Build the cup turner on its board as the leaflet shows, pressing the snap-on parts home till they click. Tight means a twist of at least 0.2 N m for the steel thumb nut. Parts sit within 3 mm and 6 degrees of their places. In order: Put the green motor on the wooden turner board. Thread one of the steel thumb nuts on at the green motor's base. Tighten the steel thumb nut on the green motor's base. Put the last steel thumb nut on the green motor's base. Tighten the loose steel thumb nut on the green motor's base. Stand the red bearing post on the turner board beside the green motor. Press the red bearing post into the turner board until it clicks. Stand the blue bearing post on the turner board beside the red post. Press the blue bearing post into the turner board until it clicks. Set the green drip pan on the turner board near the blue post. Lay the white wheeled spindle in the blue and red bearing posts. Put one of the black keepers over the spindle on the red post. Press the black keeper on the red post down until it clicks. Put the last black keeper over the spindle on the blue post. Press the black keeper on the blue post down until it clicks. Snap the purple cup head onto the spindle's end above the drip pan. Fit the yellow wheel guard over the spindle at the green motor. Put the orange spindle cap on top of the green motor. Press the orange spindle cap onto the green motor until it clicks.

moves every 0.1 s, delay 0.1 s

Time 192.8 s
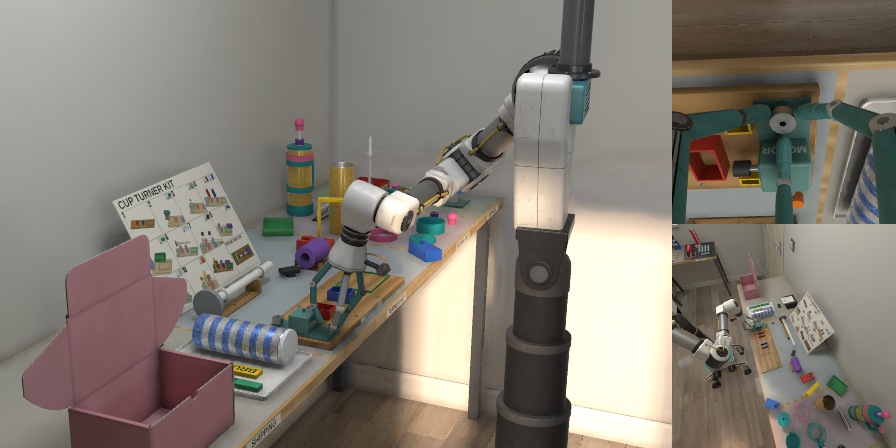C517 R493705738476597510425488435030t500479699i519511700m481511699e570631799

R501499499518429492500
R500499499517429491500e482468511
R500499499518429491500
R500498499517429492500
R501499499517428492500
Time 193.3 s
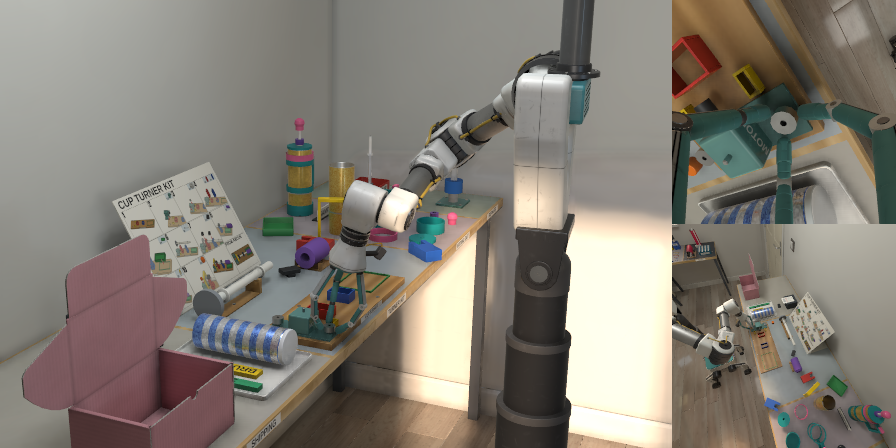C517 R493705738476597511515514402030t500479699i519511700m481511699e562619803

R501498499517428492500
R501499499518428492500e481468504
R501499499518429492500
R501500499518429492500
R501500499517430492500
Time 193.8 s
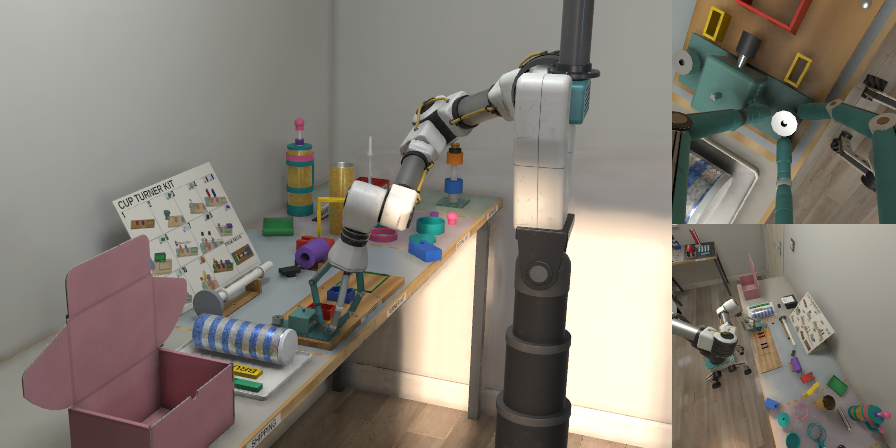C517 R493705738476596511590526466030t500479699i519511700m481511699e554607804

R501501499516435493500
R500502499513443494500
R500502499509461495500
hold
R501499499502492499500
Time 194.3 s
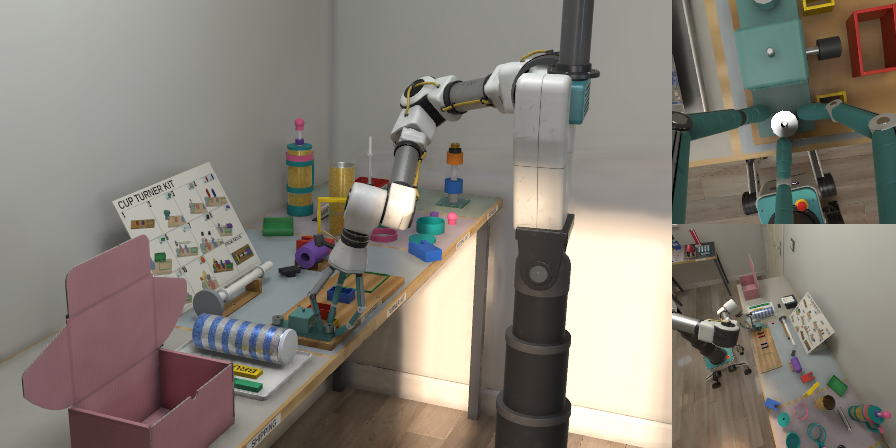C517 R493706738476597510585516551030t500479699i519511700m481511699e547597804

R501499499
hold
hold
Rt500505500i496498500m504498500
hold
Rt500505500i496498500m504498500
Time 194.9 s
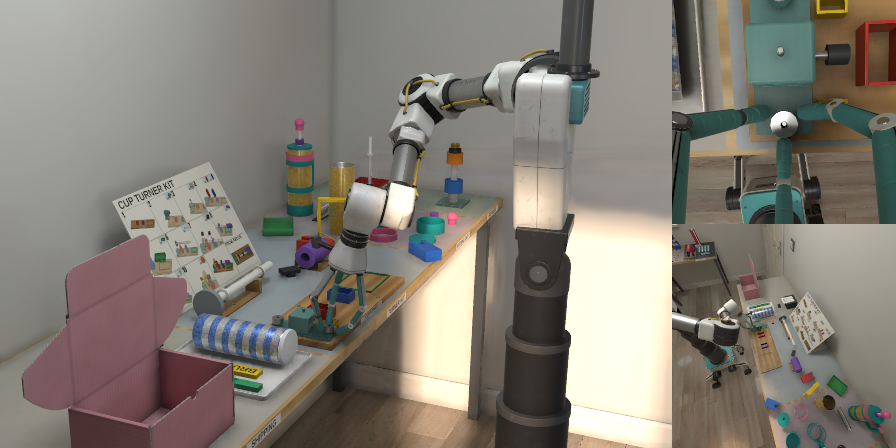C517 R493707738476597510581514557029t500479699i518510700m482511699e547596803

Rt500499500i499500500m499500500
Rt500504498i494497498m505497498
Rt500508497i489494496m511494496
Rt500510497i488493495m512493496
Rt500507498i491494497m509495497
R501499499499505501500t500507498
R501499499497514502500
R501499499493530503500
R501499499489548505500
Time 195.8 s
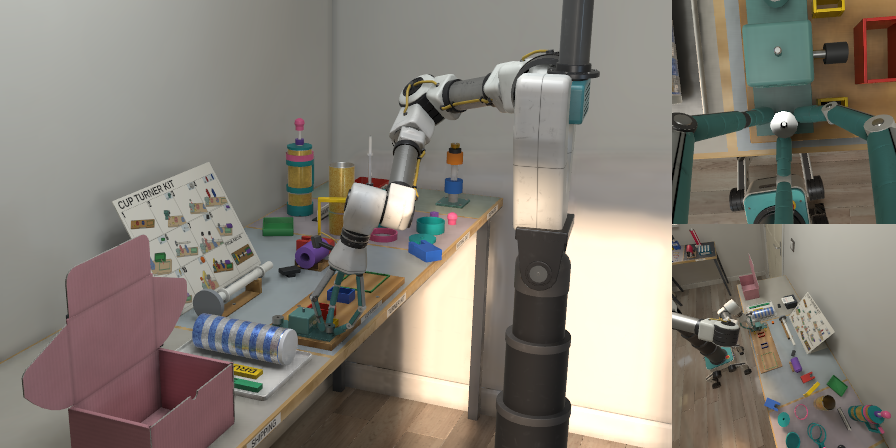C517 R493707738476597510584515552022t500483699i515508699m485509699e547597804

R501499499485562507500
R501499499484569508500i489497497m507493498e521528503
R501499499483572508500
R500499499482573508500
R500499499482573508500
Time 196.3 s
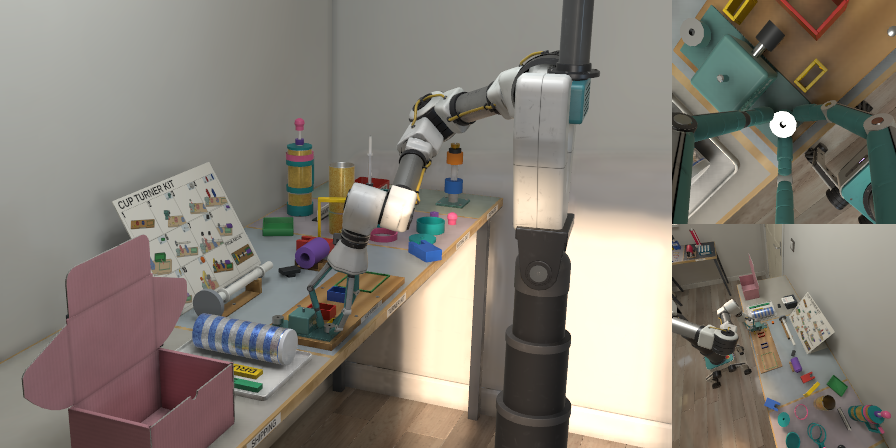C517 R493707738476597511593526473021t500483699i515507699m485509699e554607804

R500499499482573509500
R500499499483573509500t500510497i488497497m509492496
R500499499483573508500t500511497i487496496m511491495e520528495
R500500499483573508500i486496496m512491495
R500499499483573509500
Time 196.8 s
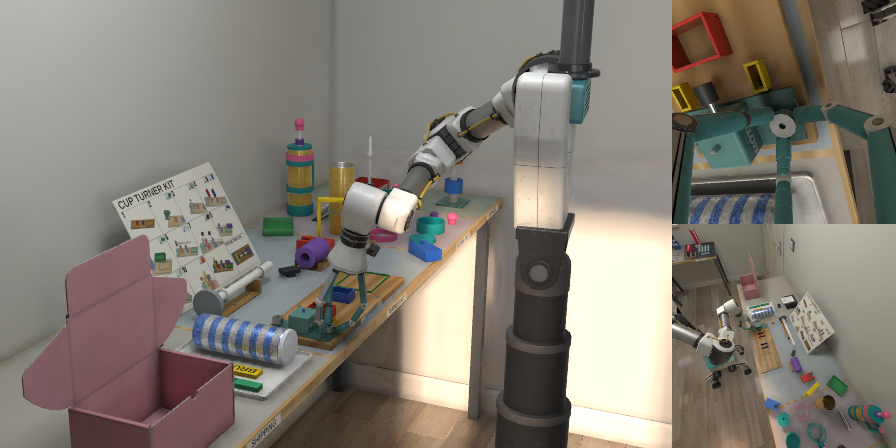C517 R493707738477597510520515403021t500483699i514508698m485508699e562619803

R500499499483574509500t500509497i488496497m511492495
R500500499482574509500t500510497i487495496m513491494e522528490
R500500499482573509500t500508498i489496497m511492495
R500500499482573509500i487495497m513492495
R500500499483573509500t500509497i486494496m514491494
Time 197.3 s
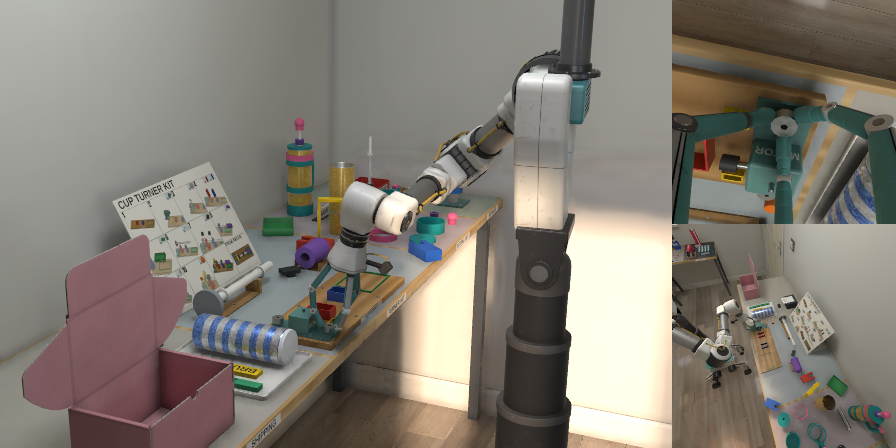C517 R493707738477597510427490433020t500484698i514508699m484509700e570631798

R500500499483573509500e522530481
R500500499483573508500
R499499499483574509500
R499499499483574509500
R500500499483574509500e524532467
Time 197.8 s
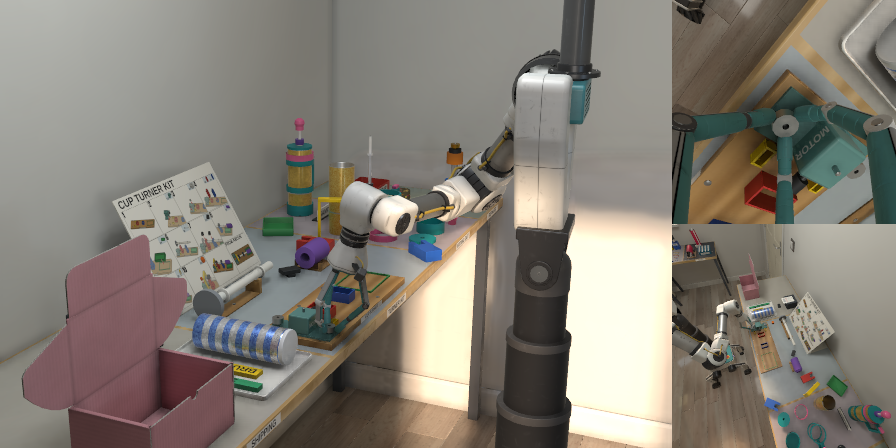C517 R493707738477597510408475531020t500485698i515508700m485509699e578644790

R500500499483573509500
R500500499483573509500t500508498i484495494m512490494
R500500499483573509500e522532454
R500500499483573509500
R500500499484570508500m511491496e518527448
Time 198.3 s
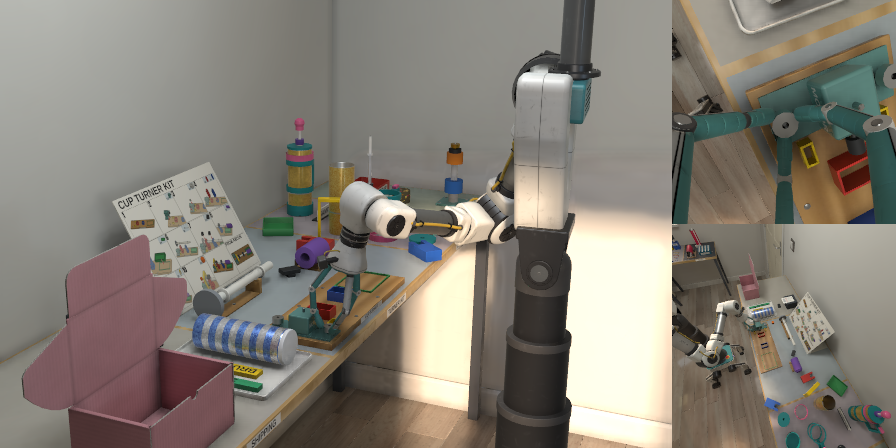C517 R493707738477597510484486598020t500484698i515509700m486509698e587657774

R501500499485564507500
R501500499489549506500
R501500499493530504500
hold
Rt500510498m510492498
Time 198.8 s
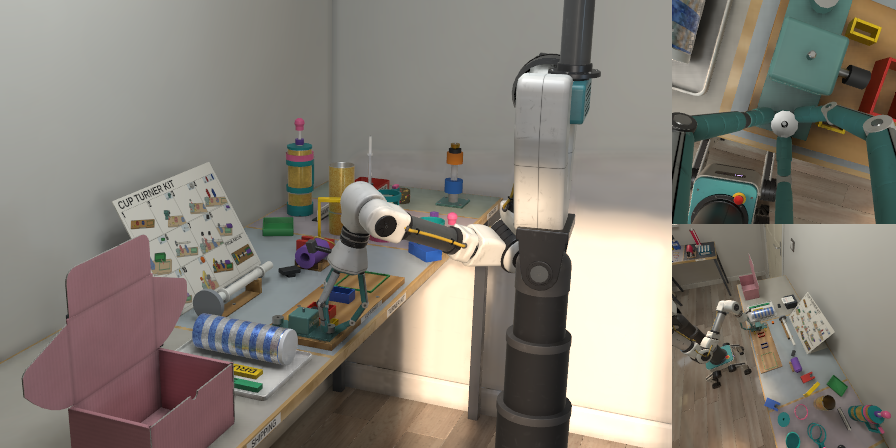C517 R493707738476597510560506580020t500483698i515509700m486508697e592666755

hold
hold
R500499499501499500500t500508498i489495496m508495498
R500498499501496500500t500502499i496498499m503498499
R500496499503488499500t500499500i501500500m500500499e498495515
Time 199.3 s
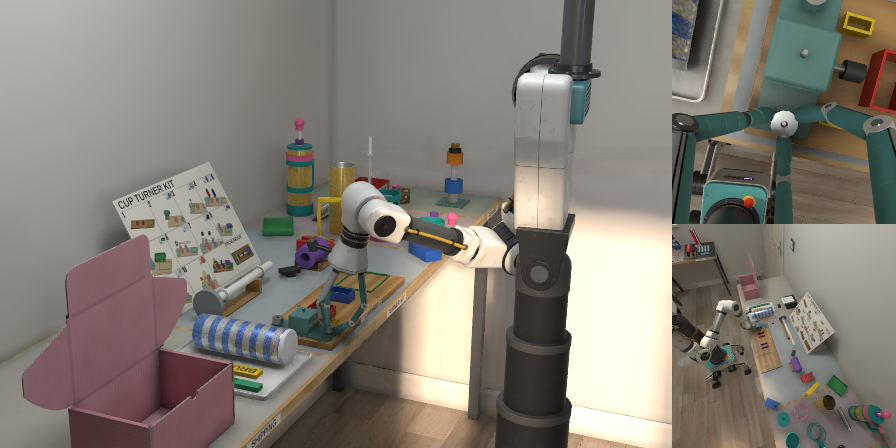C517 R493707738476597510563508577021t500483699i515508700m485508698e593667754

R501495499506477498500t500499500i501501500m499501500e496492525
R500495499510461496500t500498500i501501500m499501500e492485539
R500496499513446494500i501501499m499501500e488479549
R500497499515436493500t500498500e486474554
R501499499516432492500m500501500
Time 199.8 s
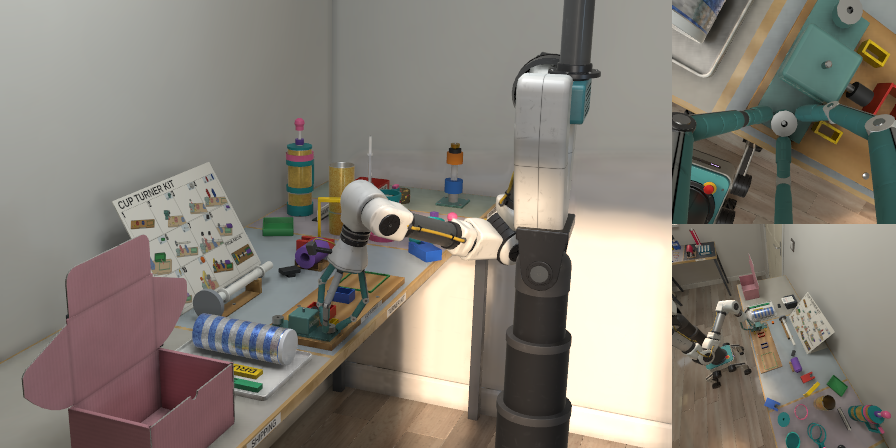C517 R493705738476597511530497595026t500481700i517510700m483509698e590663764

R501499499517430492500e483468551
R501499499517430492500
R501499499517429492500i502501501
R502499499517429492500t500499500m500500501
R501499499516429492500m499500501e481465536
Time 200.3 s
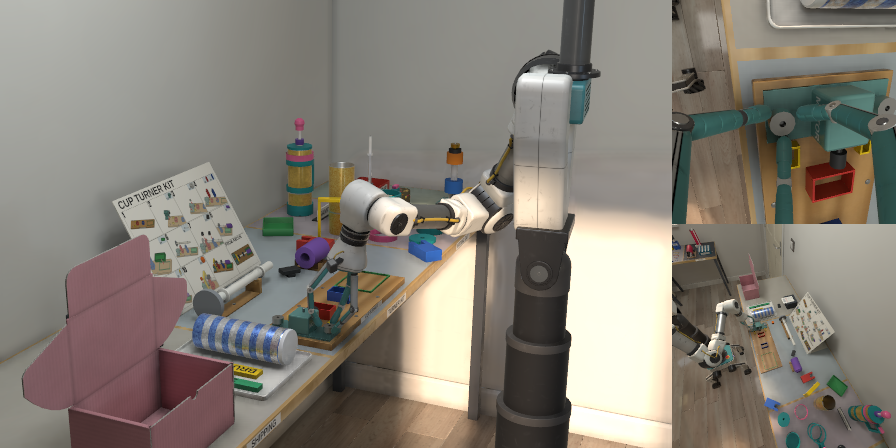C517 R493705738476596511438476575028t500479700i517511699m483510698e582651783

R501499500517430492500
R501499500517430492500
R501499499517429492500m499501501
R501499499517429491500
R501499499517429491500e481466520
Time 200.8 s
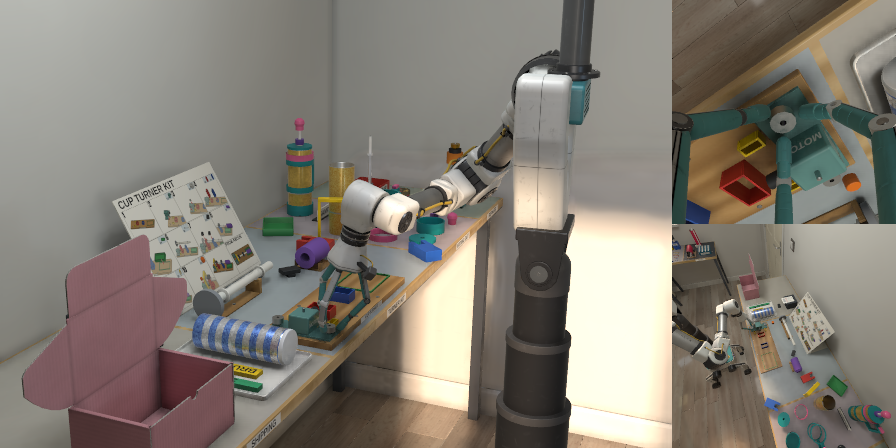C517 R493705738476596510404478483030t500478700i519511700m482510699e574638795

R501499499517429492500
R501499499517429492500
R501499500517430492500
R501499499517430492500
R500499499517429492500e482469511
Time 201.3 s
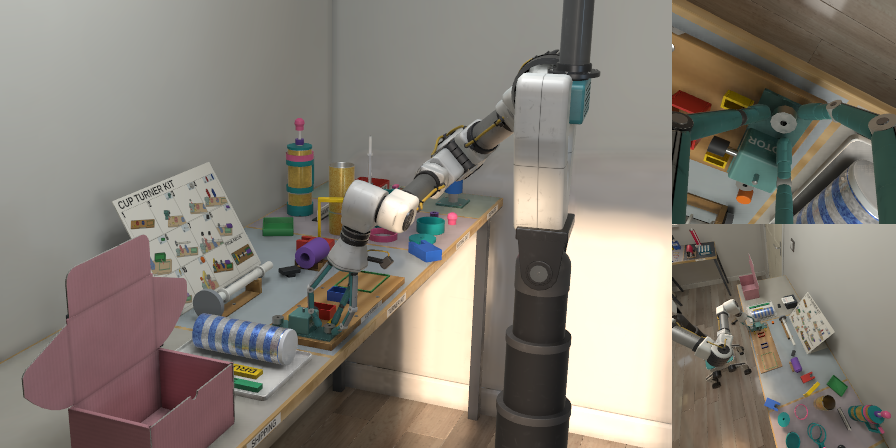C517 R493705738476597510463501407031t500478700i519511700m481511700e566625801

R500499499518429492500
R501499499518429492500
R501499499517429492500
R501499499517429492500
R501499499517429492500e483468504
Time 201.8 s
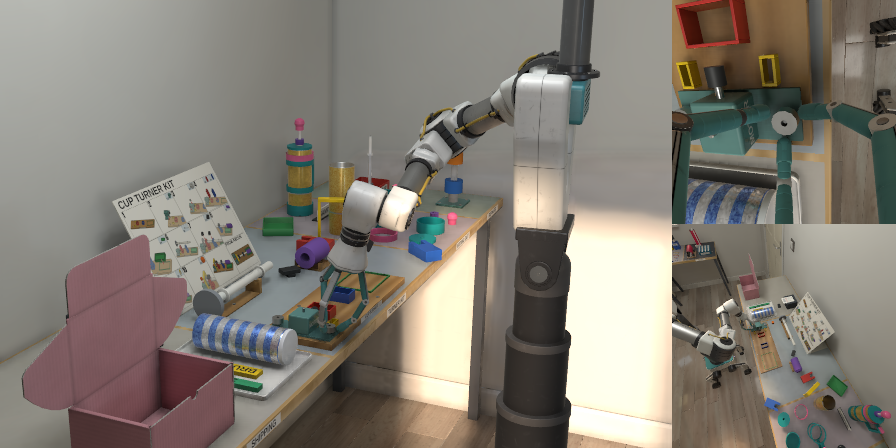C517 R493706738476597511558523422031t500478700i519511700m481511700e558614804

R500499499517429492500
R500500499517430492500
R501502499516436493500
R501503499514444494500
R501502499509462496500
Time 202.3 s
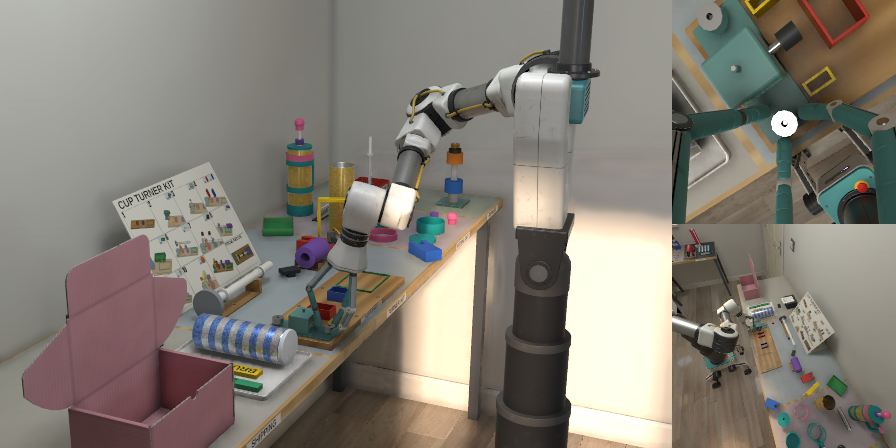C517 R493706738476597510597523510031t500478700i519511700m481511700e551602804

hold
R501500500502492499500
hold
hold
hold
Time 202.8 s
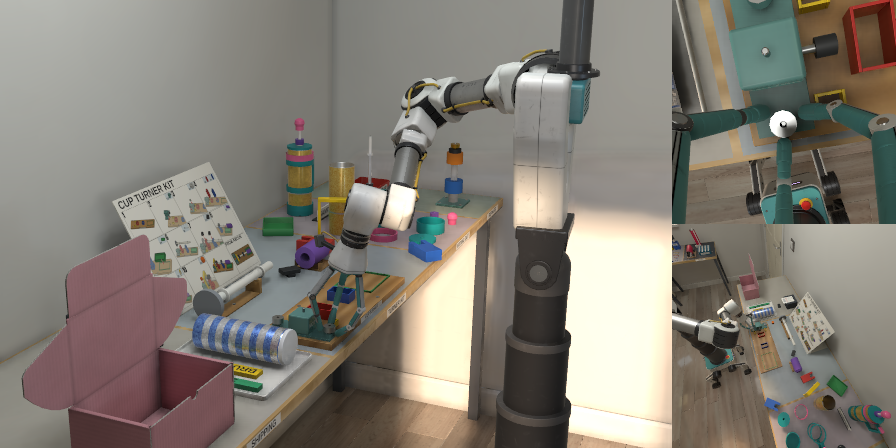C517 R493707738476597510588517543031t500478700i519511700m481511700e548598804

Rt500505500i495497500m505497500
hold
Rt500505500i495496500m505497500
Rt500500499i495496499m501500499
Rt500505499i494496498m506496498
Rt500509497i489494496m511493496
hold
Rt500509497i490494496m511494496
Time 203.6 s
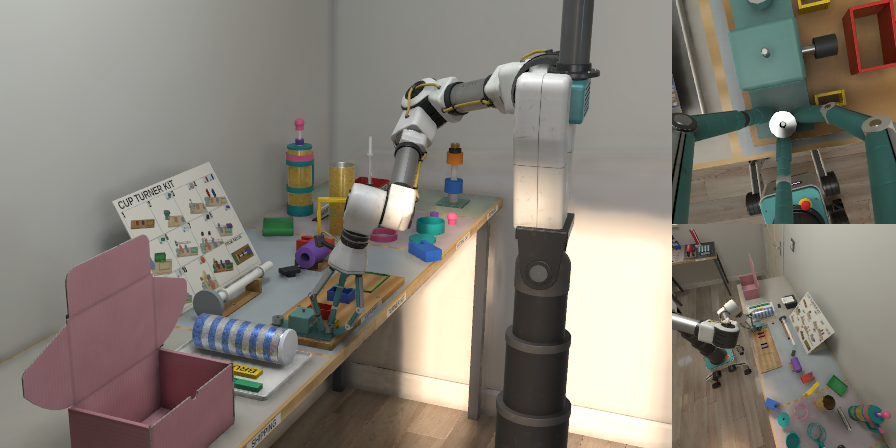C517 R493707738476597510588517543022t500482699i514509700m484509700e548598804

R500499498499505501500
R501499498497514502500
R501499498493530503500
R501498499488548505500
R501499499485562507500i488495496m508492497e519525503
R501499499483569508500
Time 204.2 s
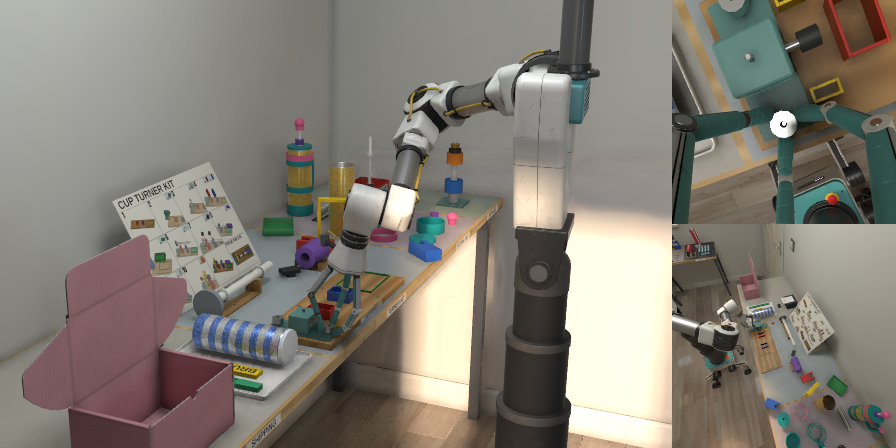C517 R493707738476597510596522516021t500483699i515508700m486510699e551602804

R500499499483572508500
R500499499483573508500
R500499499483573508500
R500499499483573509500i488497497
R500499499482573509500t500509497i487496496m510492496e522528496
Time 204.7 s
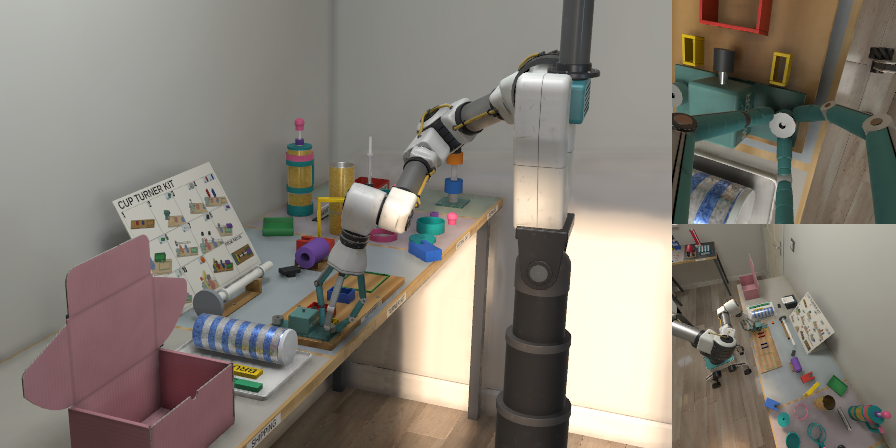C517 R493707738477597511562523425021t500483699i515507699m485509699e558614804

R500499499482573509500t500510497i485496496m512491496
R500500499482573509500t500511497i484495495m513490495
R500500499483573508500
R500500499483574508500i485494495m514491494e521529489
R500499499483574508500m515491494
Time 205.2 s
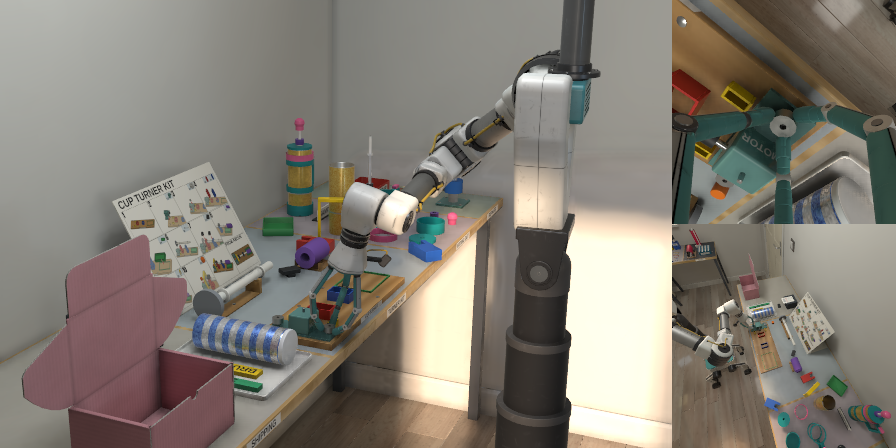C517 R493707738477597510465501406020t500484699i514508699m484508700e567626801

R500499499483574509500
R500500499483573509500
R500500499483573509500t500508498i487495496m512491494e523529482
R500499499483573509500t500506499i488496497m511492495
R500499499483573509500
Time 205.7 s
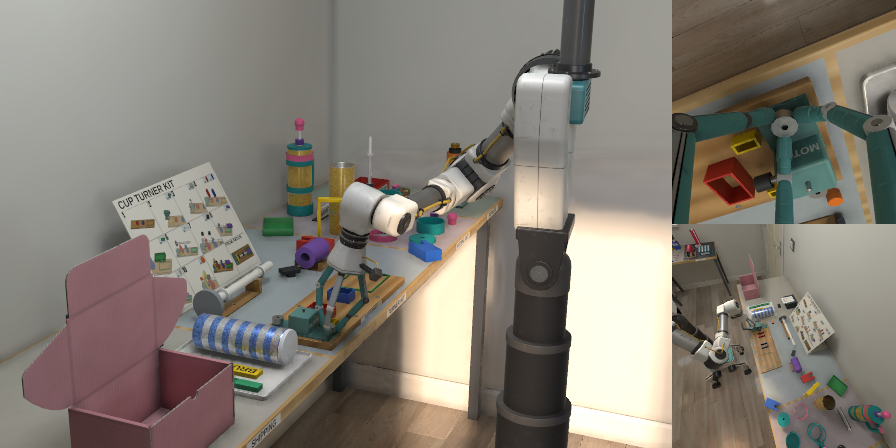C517 R493707738477597510404479484020t500484699i514508699m485509700e574639794

R500499499483573509500t500507498i485495495m512491494
R500500499483573509500t500509497i484495494m514490494e524532469
R500500499483574509500t500508498i486495495m512491495
R500500499483574509500t500507498i487496495m511492496
R501499499483574509500t500508498i486495495m512492496e522532455
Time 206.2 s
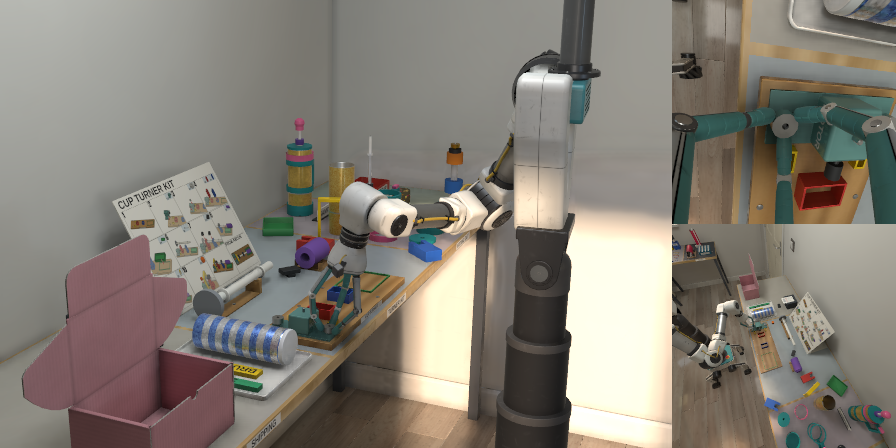C517 R493707738477597510441478578020t500484699i514509700m485509699e583652782

R501500499483573508500t500509497i485494494m513491495
R501500499483573508500i484493494m514490495
R501500499484570508500t500510497e517525444
R500500499485564508500m513491496e515522438
R500500499489549506500e512517440
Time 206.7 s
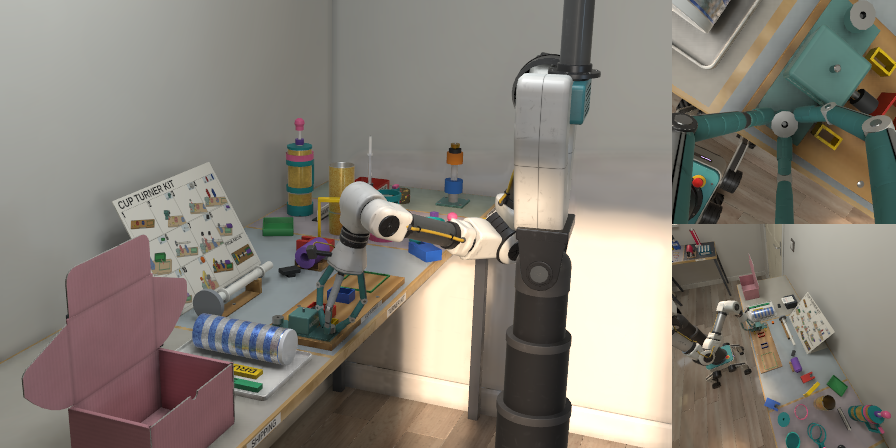C517 R493707738477597510538500592020t500483699i515509700m486509698e591664760

R501500499494530504500
hold
hold
Ri482495493m511490496
hold
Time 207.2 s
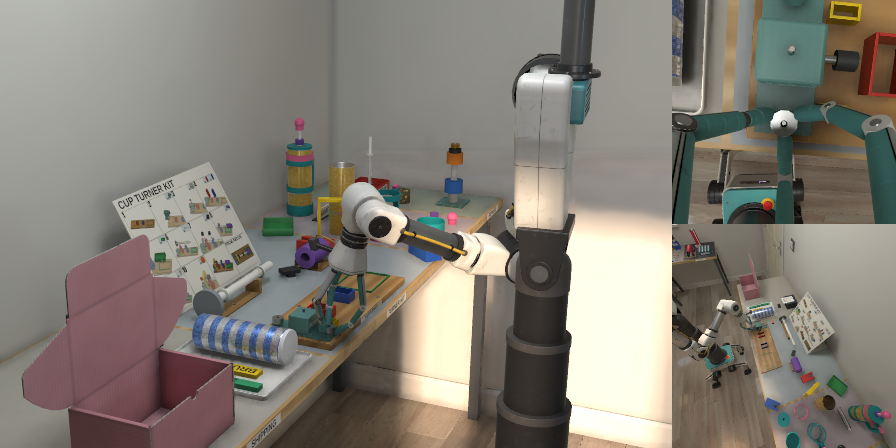C517 R493707738477597510574511567020t500483699i515508700m487509698e594669745

Rt500508498i486496496m508493498
R500498499500499500500t500503499i496499499m503498499e501501497
R500497499501496500500t500499500i501500500m500501500e501501493
R500496499503488499500i501501500m499501500e500501496
R500495499506477498500t500499500i502501500m499501500
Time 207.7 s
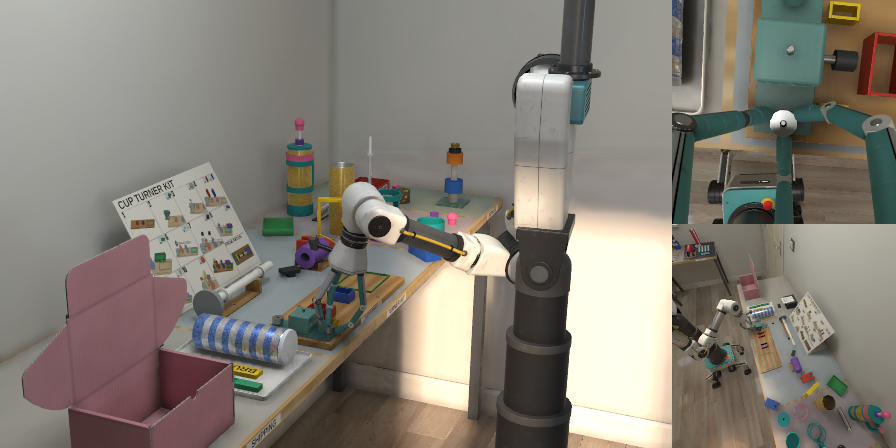C517 R493707738477597510573511567022t500482699i515508700m485509698e594669744

R500495498510460496500t500498500i502501500m499502500e496492536
R500496499513445495500i502501500m499502500e492484560
R500498499515435493500e489478569
R501499500516431492500i501500500
R501499499517429492500e485471562
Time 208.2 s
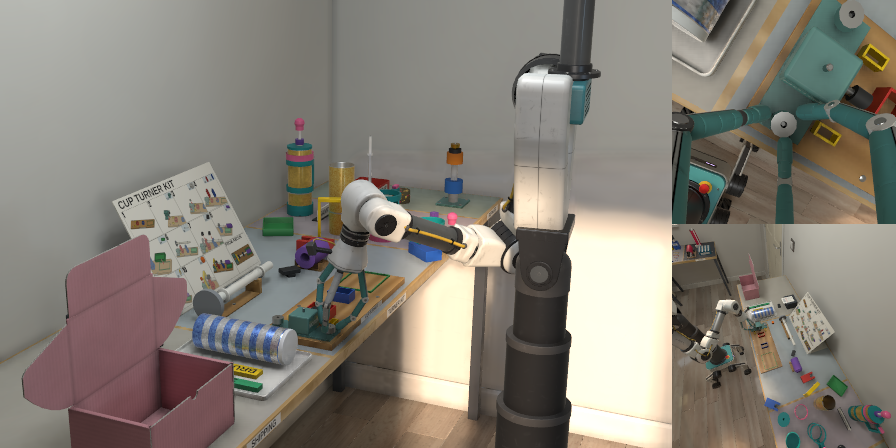C517 R493705738476596511526496596028t500479700i518510700m483511699e591665758

R502499499517429492500i502501500
R502500499517429492500m500499500
R501499499517429491500i501501500m499500501e481466548
R501499499517429491500t500499500
R501499499517429491500
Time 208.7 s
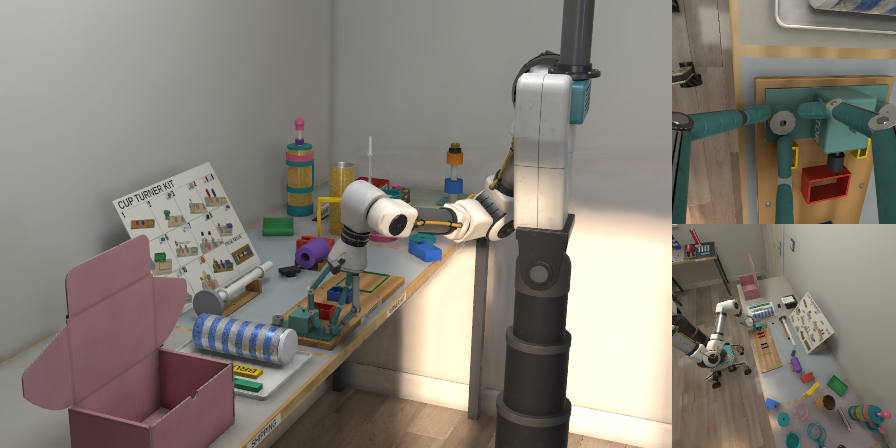C517 R493706738476596511433475570030t500479700i520511700m483511699e584653780

R501499499517429491500i499500499m499500500
R501499499517429492500
R501499500517429492500
R501499499517428492500
R501499499517428491500
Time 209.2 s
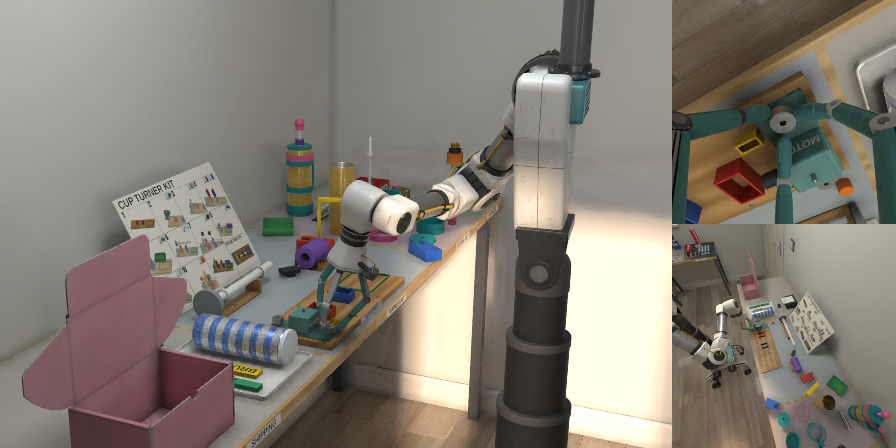C517 R493706738476596511405479476031t500478700i519511699m481511699e576641793

R501499499517428491500
R500499499517429492500
R501499499517429492500
R501499499517429492500
R501498499517429492500
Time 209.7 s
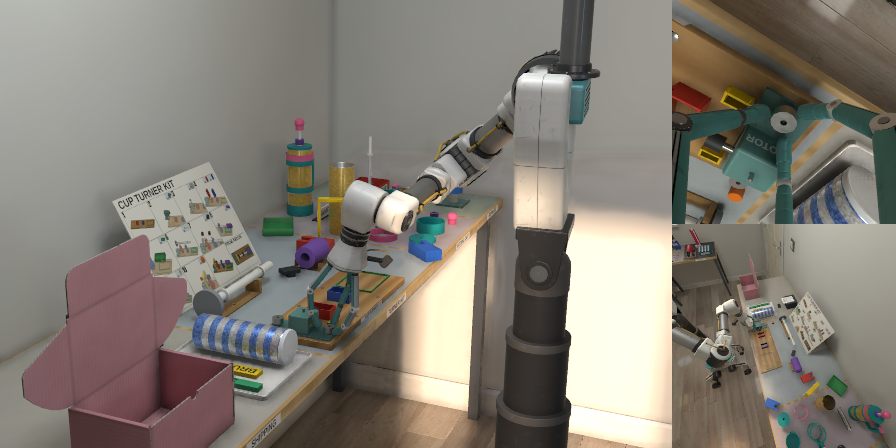C517 R493706738476597511470503405031t500478700i519511699m481511699e568629800

R500499499518429492500
R500499499518428492500
R501499499518428492500
R501499499517428492500e483468508
R501500499517429492500
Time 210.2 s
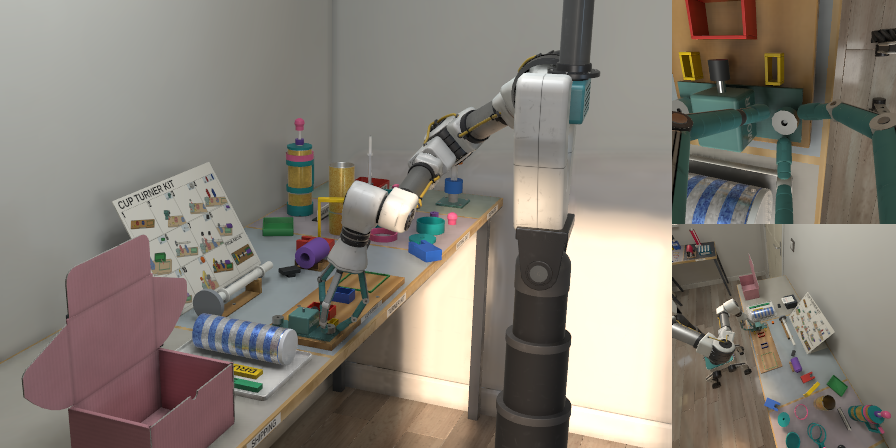C517 R493706738476596511565524428031t500478700i519511699m481511699e561618803

R500501499517430492500
R501502499516435493500
R501503499514444494500
R501502499510462496500
R500501499505479497500
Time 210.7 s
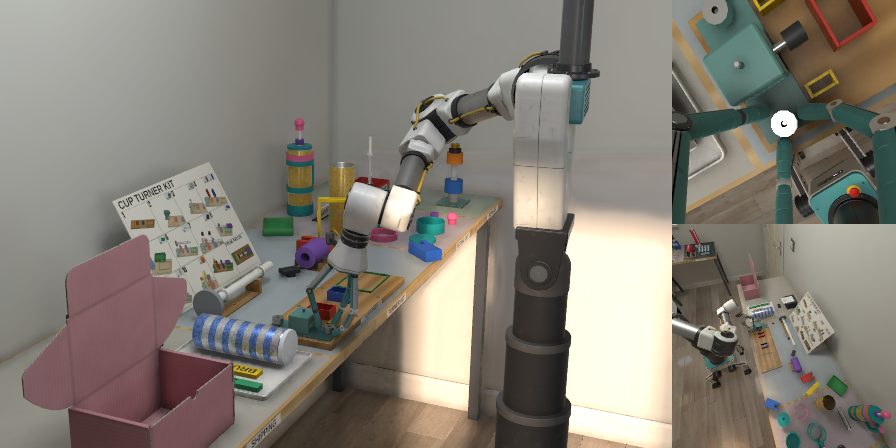C517 R493707738476596510596522515031t500478700i519511699m481511699e554607804

hold
hold
R501499499
hold
Rt500505500i496498500m504498500
hold
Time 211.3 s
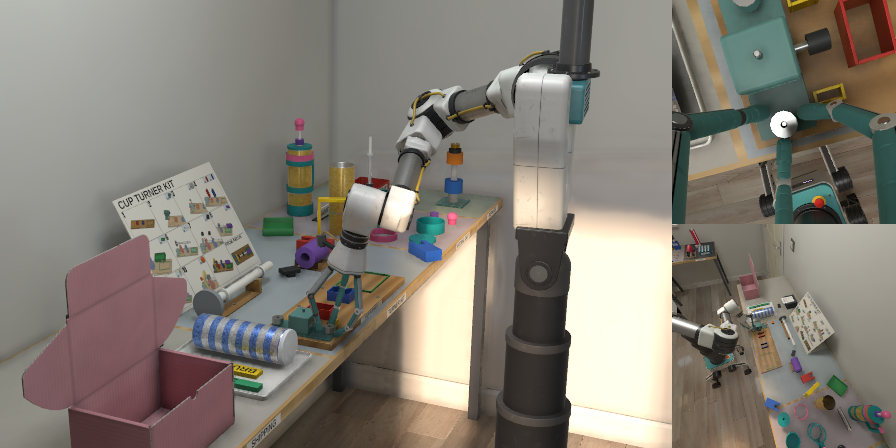C517 R493707738476597510592519534031t500478700i519511699m481511699e552604804

Rt500505500m504498500
Rt500501500i500500501m500499500
Rt500505498i495497498m505497498
Rt500509497i489494496m510494496
Rt500512496i485492494m514492495
Ri487492495
R501499499499505501500
R501499499497514502500
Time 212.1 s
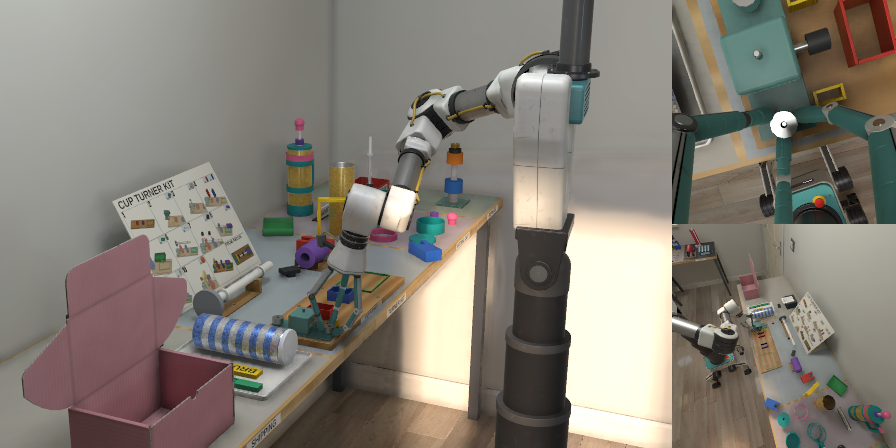C517 R493707738476597510592519533021t500483699i515509699m485508699e552604804

R501499499493530504500m513494496
R501499499489548505500
R501499499485561507500m511492496
R501499499484569508500
R501499499483572508500i485495496m510491496e520527498
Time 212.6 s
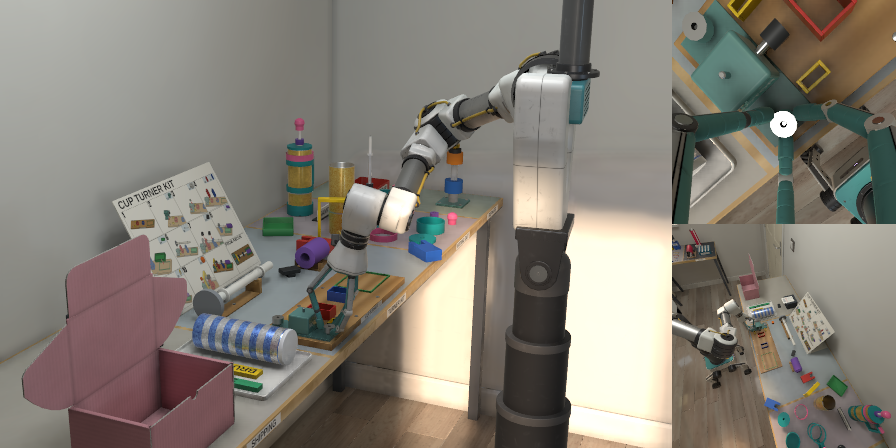C517 R493707738476597510594525478021t500483699i516507699m487510699e556610804

R501499499483573508500
R501499499482573508500t500507498i490499498m506493498
R501499499482573509500
R500499499482573509500t500509497i490498497m508492496
R500499499483573509500t500510497i489496497m511492495
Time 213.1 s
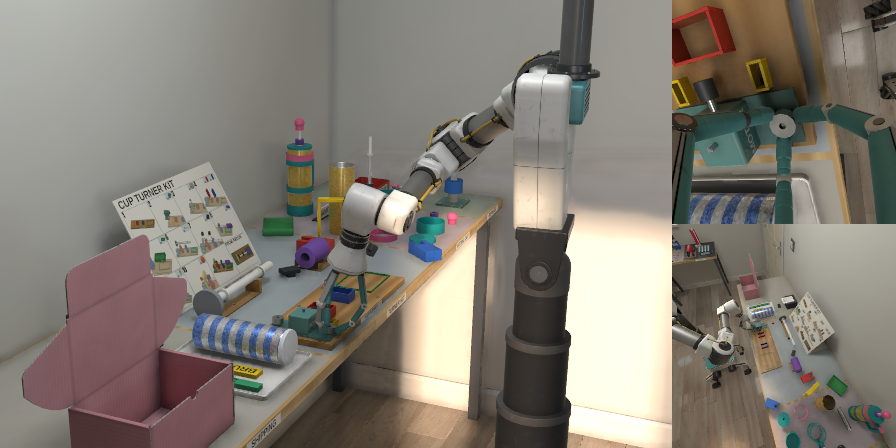C517 R493707738477597510526516405021t500483699i514508698m484509700e564622802

R500499498483573508500t500508498i491496498m511493496e520528488
R500499498483574508500t500509497i489495497m512492495
R500500499482574508500i488495497m513492495
R500500499482574509500t500510497i487495496m513491494
R500500499483573509500
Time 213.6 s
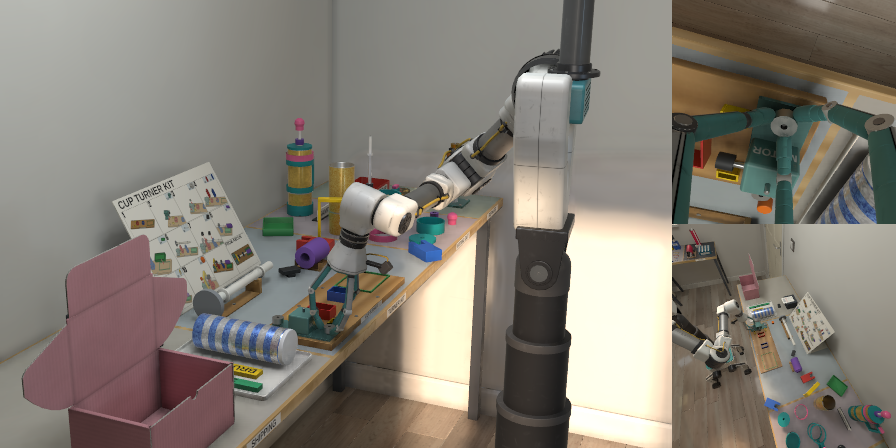C517 R493707738477597510430491429021t500484698i515508699m485509700e572634797

R500500498483573509500t500509498i486495496e522530478
R500499499483573509500
R500499499483573509500
R500499499483573509500
R500499499483574509500
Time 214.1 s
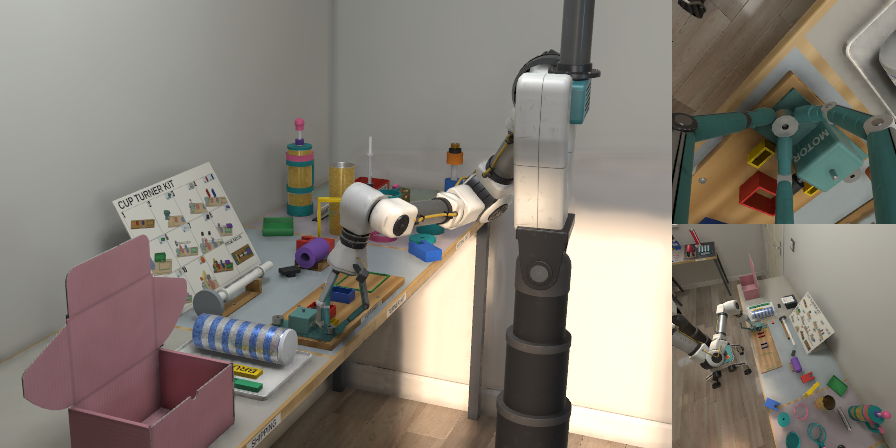C517 R493707738477597510406475525021t500484698i515508699m485509699e580647787

R500500499483574509500e522532458
R500500499483573509500
R500500499483573508500
R500500499483573508500e519527443
R500500499483573508500
